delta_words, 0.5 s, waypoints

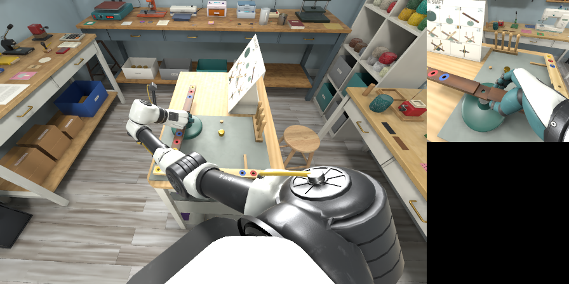R -139 560 574, 4 83 56, 100 0 -6, 29, tips 16 25 125, 24 69 126, 6 69 125, -10 43 56, -22 42 51. Base. Head -37 52. Camera 668, 0 79 62, 100 0 0

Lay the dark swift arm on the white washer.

R down 13 tipaway 0 close 15t504540482i497475492m500480492r500500500l500500500 B500500500
